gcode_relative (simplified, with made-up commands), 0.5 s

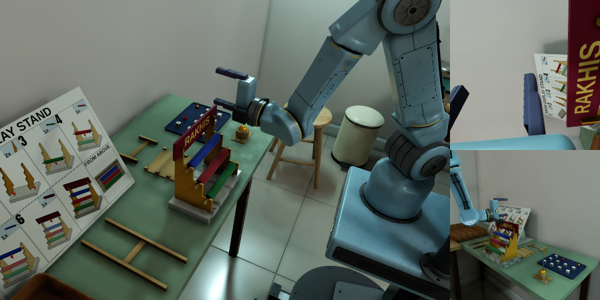R 546 124 277, 100 -8 -1, -1 -1 -100, 72. Base. Camera 254 840 711, 27 -75 -61, -91 -41 9

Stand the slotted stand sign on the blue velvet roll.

G91 G1 X-11.8 Y-15.3 Z21.4 A-0.3 B-0.7 C2.3 S72.0
